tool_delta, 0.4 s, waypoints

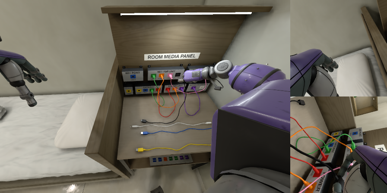R 256 388 516, -3 76 64, -100 -6 1, 7, tips 19 31 107, 19 61 109, 6 45 63, -10 44 55. L -321 189 216, 0 100 0, 45 0 -89, 96, tips 15 12 123, 21 -106 124, 4 -106 125, -13 -107 122. Base. Head -27 46. Camera 1376, 0 72 70, 100 0 0

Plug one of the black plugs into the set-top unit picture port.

R476525511493495490493t500513492i502485490m500501499r500500500 L500499499500500500500 B500500500
